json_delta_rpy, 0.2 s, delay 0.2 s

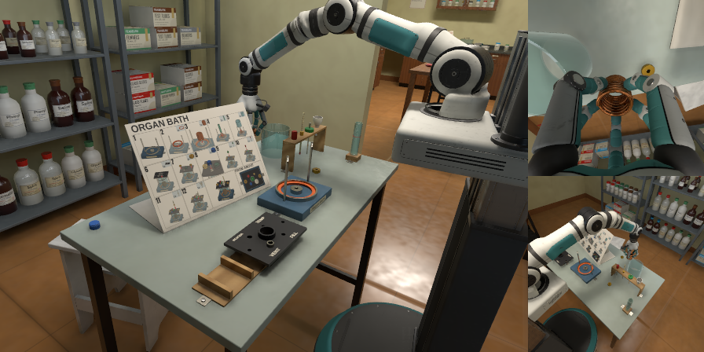R 736 -187 110, 0 0 -100, 97 23 0, 48, tips 0 -34 147, 31 -10 147, 18 25 146, -18 26 146, -31 -10 147. Base. Camera 119 1001 552, 37 -82 -43, -90 -43 5

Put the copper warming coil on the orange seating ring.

{"arm": {"position": {"x": -22.5, "y": 6.4, "z": 37.4}, "rotation": {"roll": -0.1, "pitch": -0.2, "yaw": 1.2}, "grip": 0.21}}
